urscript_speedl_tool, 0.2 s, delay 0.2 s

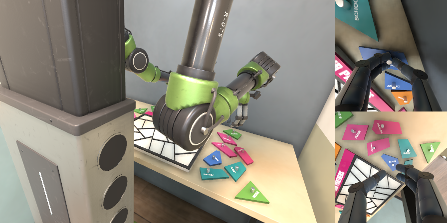R 282 279 594, 0 100 0, 22 0 -98, 21, tips 0 -20 145, 12 18 146, -12 18 146. L 142 439 989, 0 100 -1, 88 0 48, 1, tips 0 9 145, 12 -9 147, -12 -9 146. Base. Camera 1267, 3 40 92, 100 -8 0

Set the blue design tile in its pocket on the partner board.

speedl(in_tool([0.000, 0.000, 0.000, 0.00, 0.00, 0.00]), a=5) # right
rq_move(212) # right
set_thumb([0.000, 0.000, 0.000]) # right
set_index([0.000, 0.000, 0.000]) # right
set_middle([0.000, 0.000, 0.000]) # right
speedl(in_tool([-0.002, -0.001, -0.029, 0.00, 0.00, 0.00]), a=5) # left
rq_move(255) # left
set_thumb([0.000, 0.000, 0.000]) # left
set_index([0.000, 0.000, 0.000]) # left
set_middle([0.000, 0.000, 0.000]) # left
set_base([0.000, 0.000, 0.00])
